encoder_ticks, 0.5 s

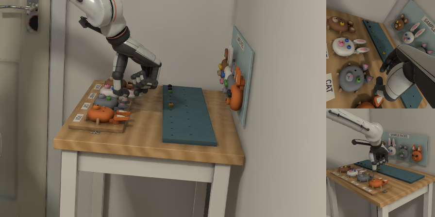R joints 34 2 116 27 53 -90, 539 -181 47, -2 1 -100, 96 29 -1, 7, tips 25 47 155, 25 87 157, 9 62 105, -14 57 94, -30 56 84. Torso joints 318. Base. Camera -7 -1598 460, 40 87 -28, 92 -39 8
2432,2074,3365,2352,2648,1029,7,25,47,155,25,87,157,9,62,105,-14,57,94,-30,56,84,318,0,0,2048

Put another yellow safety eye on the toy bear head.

2301,2094,3345,2222,2422,1544,6,25,47,155,25,87,157,9,62,105,-14,57,94,-30,56,84,318,0,0,2048
